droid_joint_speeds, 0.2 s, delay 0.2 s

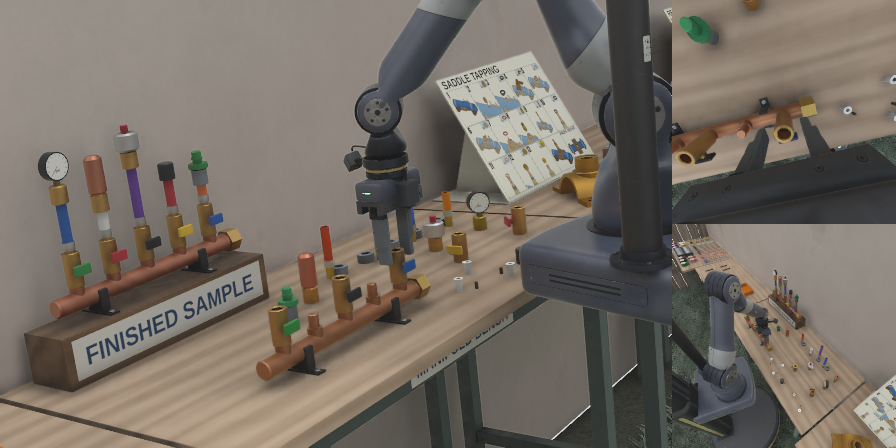R joints -46 34 106 0 40 31, 317 269 101, 0 0 -100, 27 -96 0, 48. Torso joints 507. Base. Camera -971 1297 562, 79 -57 -24, -60 -79 -13

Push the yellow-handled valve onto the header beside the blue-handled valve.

[0.53, -0.15, 0.09, 0.03, 0.09, 0.34, 0.57, 0.000, 0.000, 0.000, 0.00]
